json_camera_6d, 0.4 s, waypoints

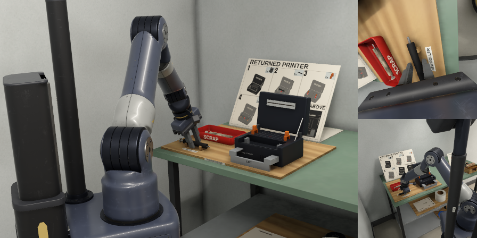R 57 83 1877, 32 79 52, -61 59 -53, 27. Base. Camera 608, -5 -96 -26
{"arm": {"position": [0.057, 0.083, 1.877], "rotation": [0.726, 0.149, -0.671, -0.610, 0.591, -0.529], "gripper": 0.027}, "base": [0.000, 0.000, 0.000]}

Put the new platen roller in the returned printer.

{"arm": {"position": [0.057, 0.084, 1.878], "rotation": [0.727, 0.149, -0.671, -0.609, 0.591, -0.529], "gripper": 0.000}, "base": [0.000, 0.000, 0.000]}
